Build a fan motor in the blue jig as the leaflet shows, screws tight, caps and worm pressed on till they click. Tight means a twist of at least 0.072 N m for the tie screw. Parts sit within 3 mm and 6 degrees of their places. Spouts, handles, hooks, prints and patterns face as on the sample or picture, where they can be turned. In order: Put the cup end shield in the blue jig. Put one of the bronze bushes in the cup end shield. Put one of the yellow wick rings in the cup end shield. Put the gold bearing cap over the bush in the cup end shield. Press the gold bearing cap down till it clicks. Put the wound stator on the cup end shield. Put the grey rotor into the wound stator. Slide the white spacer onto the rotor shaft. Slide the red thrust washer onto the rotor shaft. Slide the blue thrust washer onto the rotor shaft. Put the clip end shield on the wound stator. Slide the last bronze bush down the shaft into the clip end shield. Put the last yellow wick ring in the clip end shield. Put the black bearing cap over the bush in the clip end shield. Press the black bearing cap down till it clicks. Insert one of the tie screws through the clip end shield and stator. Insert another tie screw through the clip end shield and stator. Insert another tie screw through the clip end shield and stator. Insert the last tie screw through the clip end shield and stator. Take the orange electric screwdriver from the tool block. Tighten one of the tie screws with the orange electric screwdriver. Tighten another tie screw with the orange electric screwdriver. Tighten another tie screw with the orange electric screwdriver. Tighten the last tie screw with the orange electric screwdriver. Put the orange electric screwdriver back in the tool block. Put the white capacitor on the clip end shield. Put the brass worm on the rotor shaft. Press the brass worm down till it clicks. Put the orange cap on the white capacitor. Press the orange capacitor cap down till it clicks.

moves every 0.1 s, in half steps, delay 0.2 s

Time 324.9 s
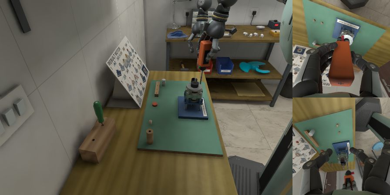C536 R568595491492595470597500474045t500467645i523602629m500530647r477602629e636510550 L563582441478598500510502401036t500529644i523482646m500476646r477477646e553477381

L499506496
hold
hold
hold
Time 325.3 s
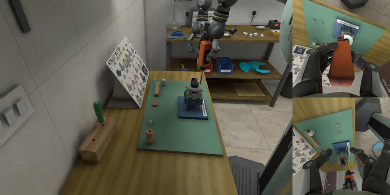C536 R568595491492595470597500474045t500467645i523602629m500530647r477602629e636510550 L563582441478598500510502401036t500529644i523482646m500476646r477477646e553477381

hold
hold
hold
hold
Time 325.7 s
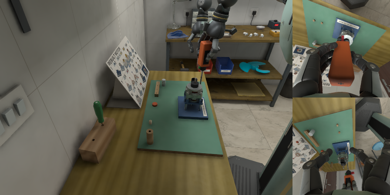C536 R568595491492595470597500474045t500467645i523602629m500530647r477602629e636510550 L563582441478598500510502401036t500529644i523482646m500476646r477477646e553477381

L502506496
hold
L499506496
hold
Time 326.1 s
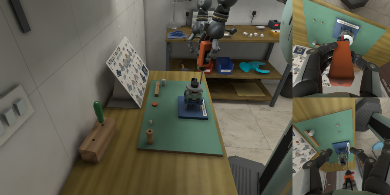C536 R568595491492595470597500474045t500467645i523602629m500530647r477602629e636510550 L563582441478598500510502401036t500529644i523482646m500476646r477477646e553477381

hold
hold
hold
hold
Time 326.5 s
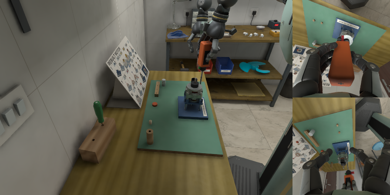C536 R568595491492595470597500474045t500467645i523602629m500530647r477602629e636510550 L563582441478598500510502401036t500529644i523482646m500476646r477477646e553477381

L500506497
hold
hold
hold
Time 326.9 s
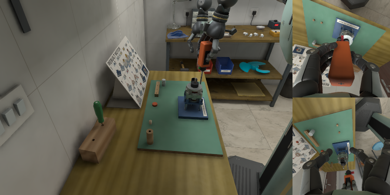C536 R568595491492595470597500474045t500467645i523602629m500530647r477602629e636510550 L563582441478598499512502401036t500529644i523481646m500476646r477478646e553477382

hold
Li500509496m500521492
hold
hold
L500502497
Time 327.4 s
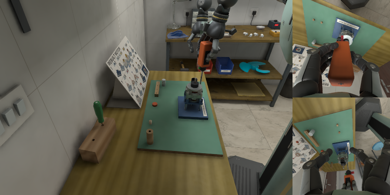C536 R568595491492595470597500474045t500467645i523602629m500530647r477602629e636510550 L563582441478598499512502401036t500529644i523484645m500476646r477477646e553477382

L500500497
L500496497
L502494499500502500500
L502494499500498500500
L502494499501492502500
L502492499501488502500
L503490498500488500500
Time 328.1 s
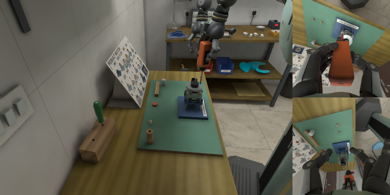C536 R568595491492595470597500474045t500467645i523602629m500530647r477602629e636510550 L563582441479598498514502401036t500529644i523484645m500476646r477477646e553477382

L503490498i500508497
L500488497501498502500
L500478497e509488491
L502468496500500500500e512482486
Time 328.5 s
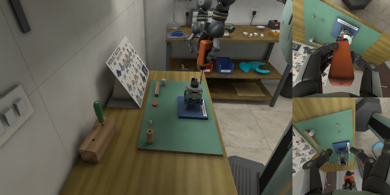C536 R568595491492595470597500474045t500467645i523602629m500530647r477602629e636510550 L563581441479598497521502402036t500529644i523485645m500476646r477477646e554476382

L503446498e517476478
L500424497e524468471
L499416496e535460466
L493424490500502500500e543454464
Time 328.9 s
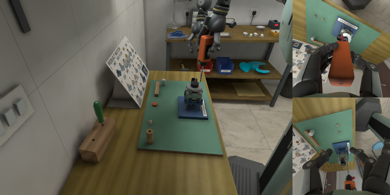C536 R568595491492595470597500474045t500467645i523602629m500530647r477602629e636510550 L563572441478598497521502402036t500529644i523485645m500476646r477477646e558471377

L474454477e527470459
L452490463500504500500e497498453
L431526448500506500500e471524449
L419550440500508500500i500507498r500516494e459538446
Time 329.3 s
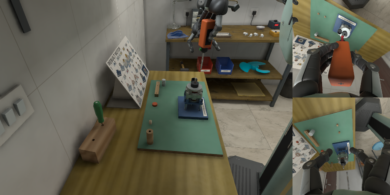C536 R569595491492595470597500474045t500467645i523602629m500530647r477602629e636511550 L559559438478598498520502402036t500529644i523485645m500476646r477477646e563465368

L416562437502510499500e455546443
L419560437502512499500e454556442
L419560437501512502500e459558441
L416560437501512502500e469556446
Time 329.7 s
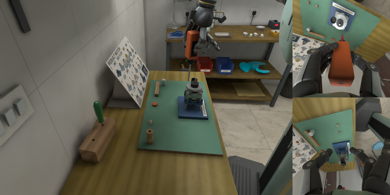C536 R568595491492595470597500474045t500467645i523602629m500530647r477602629e636510550 L541571425479598499513502401036t500529644i523485645m500476646r477477646e553475355

L415554438500514500500
L412550437500514500500
L407546438501514502500e477570443
L405542438501516502500e478576445
